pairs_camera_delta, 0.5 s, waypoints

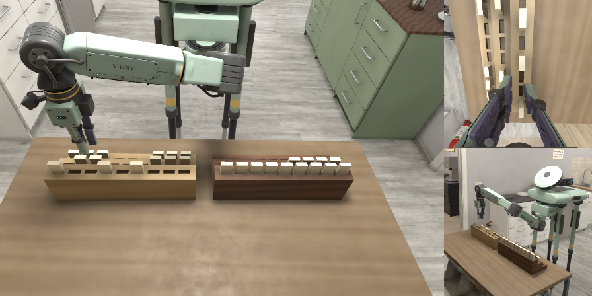R -325 -11 711, -6 66 75, 5 75 -66, 18. Base. Camera 742, 7 -67 -74

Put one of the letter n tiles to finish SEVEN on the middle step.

position x=-88 y=+24 z=+8 rotation rx=-0.3 ry=-0.4 rz=+0.5 | base forward=+0 left=+0 turn_left=+0.0
